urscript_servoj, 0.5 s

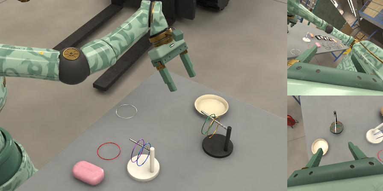R joints 90 21 -75 61 83 -121 -49, 680 -275 1007, 32 -49 -81, -82 -57 2, 82. L joints 48 41 -25 121 -73 75 -42, 372 70 1172, -21 -98 -7, -91 17 38, 110. Torso joints 310. Camera 343 -1181 1746, 18 75 -64, 97 -24 -1
servoj([1.5623, 0.3707, -1.3126, 1.0719, 1.4416, -2.1168, -0.8635]) # right
rq_move(65) # right
servoj([0.8309, 0.7153, -0.4288, 2.1189, -1.2773, 1.3046, -0.7361]) # left
rq_move(0) # left
set_torso([0.310])

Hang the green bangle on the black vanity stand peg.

servoj([1.5663, 0.3690, -1.3074, 1.0652, 1.4515, -2.1205, -0.8677]) # right
